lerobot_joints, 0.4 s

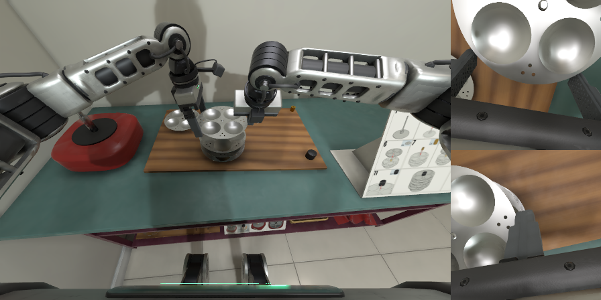R joints 89 30 -88 107 -115 88 79, 486 -79 154, 42 -2 -91, -3 -100 1, 0. L joints 81 26 -73 86 -94 95 -33, 492 77 153, 0 -16 -99, -100 2 0, 110. Torso joints 365. Base. Head 0 50. Camera 117 0 453, 64 0 -77, 0 -100 0
{"right_j1.pos": 89.0, "right_j2.pos": 29.7, "right_j3.pos": -87.7, "right_j4.pos": 107.4, "right_j5.pos": -114.8, "right_j6.pos": 87.8, "right_j7.pos": 79.5, "right_grip.pos": 0, "left_j1.pos": 80.9, "left_j2.pos": 26.1, "left_j3.pos": -72.7, "left_j4.pos": 85.6, "left_j5.pos": -94.4, "left_j6.pos": 94.8, "left_j7.pos": -33.0, "left_grip.pos": 100, "t1.pos": 364.7, "forward.pos": 0.0, "left.pos": 0.0, "turn_left.pos": 0.0, "pan.pos": -0.1, "tilt.pos": 49.9}

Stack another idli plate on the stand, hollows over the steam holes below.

{"right_j1.pos": 87.0, "right_j2.pos": 29.5, "right_j3.pos": -88.7, "right_j4.pos": 107.3, "right_j5.pos": -116.9, "right_j6.pos": 85.7, "right_j7.pos": 79.7, "right_grip.pos": 0, "left_j1.pos": 79.1, "left_j2.pos": 26.2, "left_j3.pos": -73.3, "left_j4.pos": 85.9, "left_j5.pos": -95.5, "left_j6.pos": 92.6, "left_j7.pos": -33.0, "left_grip.pos": 99, "t1.pos": 364.7, "forward.pos": 0.2, "left.pos": 0.0, "turn_left.pos": 0.0, "pan.pos": -0.1, "tilt.pos": 49.9}
